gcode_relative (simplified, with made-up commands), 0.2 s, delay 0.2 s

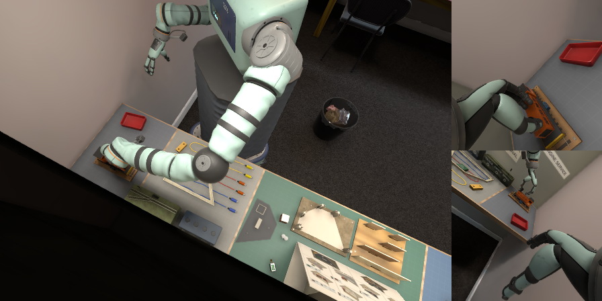R 283 -182 123, 0 0 -100, 90 43 0, 81, tips 13 -10 103, 18 89 104, 3 90 105. L 553 134 86, 0 0 -100, -66 75 0, 29, tips 14 -14 104, 18 -55 105, 3 -56 105. Base. Camera 370 576 932, -21 -34 -92, -91 41 6

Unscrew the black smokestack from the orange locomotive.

T1 G91 G1 X0.0 Y-0.3 Z-0.1
T2 G91 G1 X5.1 Y1.7 Z-0.4 A-0.1 B0.0 C-8.4 S18.8
T2 M100 (thumb) -0.8 -2.8 0.2
